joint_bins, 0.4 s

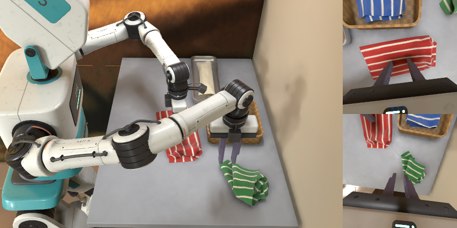R joints 113 20 -112 54 -65 92 -54, 597 -195 132, 0 0 -100, 99 -11 0, 27. L joints 101 18 -101 89 -79 84 69, 471 50 33, 0 1 -100, 0 -100 -1, 52. Torso joints 302. Base. Camera 357 -829 938, 8 72 -68, 99 -10 0

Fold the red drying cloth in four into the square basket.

128 128 128 128 128 128 128 55 124 129 125 129 124 124 128 103 128 128 128 128
